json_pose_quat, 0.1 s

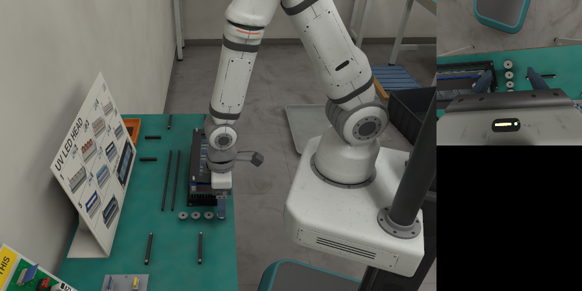R 336 154 875, -1 -1 -100, -37 93 -1, 78. Base. Camera 86 811 1600, 29 -74 -61, -93 -36 -1
{"arm": {"position": [0.336, 0.154, 0.875], "rotation": [0.003, 0.188, -0.982, 0.003], "gripper": 0.078}, "base": [0.000, 0.000, 0.000]}

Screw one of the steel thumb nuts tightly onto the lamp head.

{"arm": {"position": [0.337, 0.151, 0.837], "rotation": [-0.001, 0.188, -0.982, 0.001], "gripper": 0.043}}
